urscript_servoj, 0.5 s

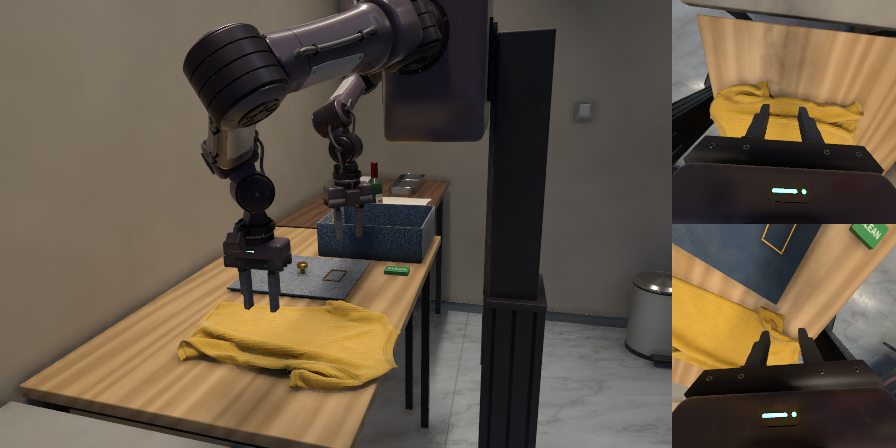R joints 78 41 -114 128 -70 -26 49, 273 -135 970, -1 0 -100, -81 -59 1, 40. L joints 66 66 -100 120 -66 -24 51, 324 252 950, 0 0 -100, 100 0 0, 41. Torso joints 900. Base. Camera -80 1010 1333, 31 -91 -27, -95 -31 -4
servoj([1.3661, 0.7087, -1.9826, 2.2342, -1.2227, -0.4501, 0.8468]) # right
rq_move(162) # right
servoj([1.1603, 1.1443, -1.7473, 2.0991, -1.1593, -0.4220, 0.8844]) # left
rq_move(161) # left
set_torso([0.900])
set_base([0.000, 0.000, 0.0000])

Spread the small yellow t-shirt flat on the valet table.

servoj([1.3290, 0.6095, -2.0645, 2.1303, -1.1173, -0.4931, 0.4500]) # right
servoj([1.0659, 1.1233, -1.7942, 2.0568, -1.0332, -0.4987, 0.8150]) # left
